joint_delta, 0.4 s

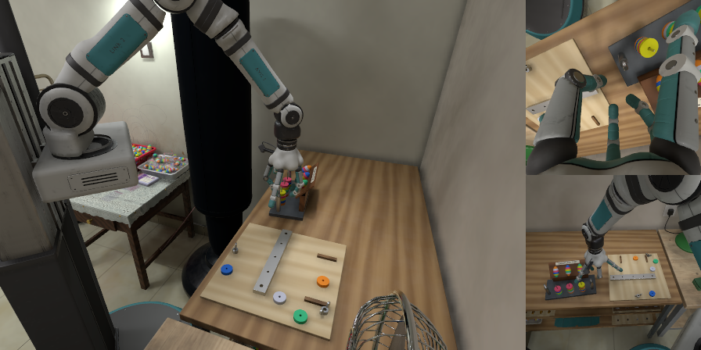R joints 10 40 103 1 37 19, 588 -94 127, 0 1 -100, 86 -51 0, 44, tips 0 -30 147, 107 -35 135, 17 24 147, -18 24 147, -111 -36 131. Torso joints 744. Camera 169 -810 612, 38 80 -46, 90 -43 1

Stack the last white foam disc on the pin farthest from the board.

R627499552488450307500t500500500i503499497m499500500r500500500l498499498
